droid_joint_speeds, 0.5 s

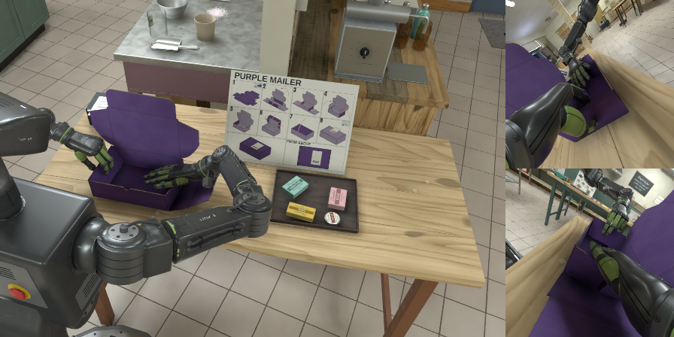R joints 71 41 -89 75 135 -64 -76, 464 -118 6, -20 25 -95, -4 96 26, 28, tips 55 104 74, 27 140 101, 4 153 102, -18 145 97, -40 123 85. L joints 58 52 -68 96 118 -54 -63, 455 125 52, 2 -32 -95, -6 95 -32, 20, tips 15 -32 123, 23 -67 125, 6 -67 125, -10 -43 58, -22 -41 55. Torso joints 365. Base. Camera -376 -567 1051, 70 17 -70, 28 -96 5

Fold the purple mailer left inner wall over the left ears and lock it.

[0.00, 0.00, 0.00, -0.01, 0.00, 0.00, 0.00, 0.71, 0.000, 0.000, -0.002, 0.000, 0.000, 0.000, 0.000, 0.000, 0.000, 0.000, 0.000, 0.000, 0.000, 0.003, -0.003, -0.23, -0.01, 0.16, -0.11, 0.28, 0.01, -0.36, 0.82, 0.000, 0.000, 0.000, 0.000, 0.003, -0.001, 0.000, 0.001, -0.003, 0.000, 0.000, 0.000, 0.000, 0.000, 0.000, 0.000, 0.000, 0.000, 0.000]
